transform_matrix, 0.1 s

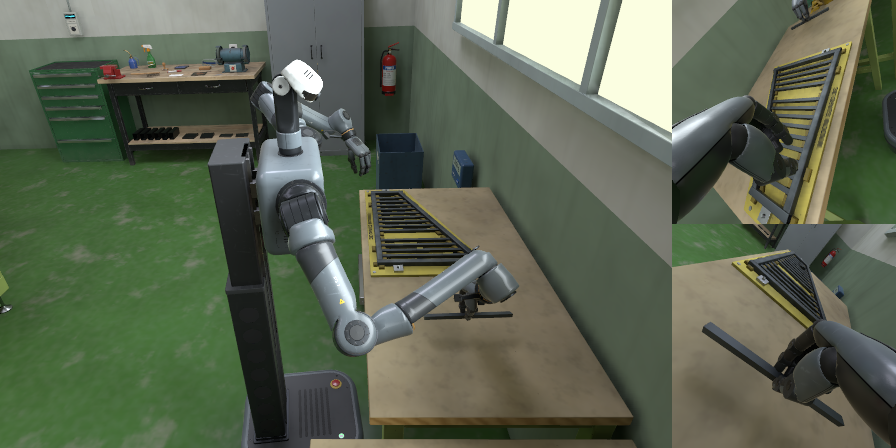R 499 -243 74, 0 6 -100, 6 100 6, 5, tips 17 36 123, 25 58 125, 6 58 124, -13 42 57. L 302 522 178, 4 -3 -100, -64 77 -5, 18, tips 17 -29 124, 25 -65 125, 6 -64 125, -13 -40 67. Base. Camera 89 -1129 909, 6 86 -51, 100 -9 -4
right matrix: -0.998 0.062 -0.002 0.499 0.062 0.997 0.056 -0.243 0.006 0.056 -0.998 0.074; gripper: 0.005; thumb: 0.017 0.036 0.123; index: 0.025 0.058 0.125; middle: 0.006 0.058 0.124; ring: -0.013 0.042 0.057
left matrix: -0.769 -0.638 0.038 0.302 -0.639 0.768 -0.033 0.522 -0.008 -0.050 -0.999 0.178; gripper: 0.018; thumb: 0.017 -0.029 0.124; index: 0.025 -0.065 0.125; middle: 0.006 -0.064 0.125; ring: -0.013 -0.040 0.067
base: 0.000 0.000 0.000

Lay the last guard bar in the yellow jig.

right matrix: -0.998 0.061 0.001 0.495 0.061 0.996 0.061 -0.180 0.003 0.061 -0.998 0.075; gripper: 0.000; thumb: 0.022 0.072 0.105; index: 0.023 0.038 0.116; middle: 0.006 0.040 0.114; ring: -0.013 0.041 0.058
left matrix: -0.769 -0.638 0.038 0.302 -0.640 0.768 -0.034 0.522 -0.008 -0.050 -0.999 0.178; thumb: 0.017 -0.030 0.124; ring: -0.013 -0.040 0.066
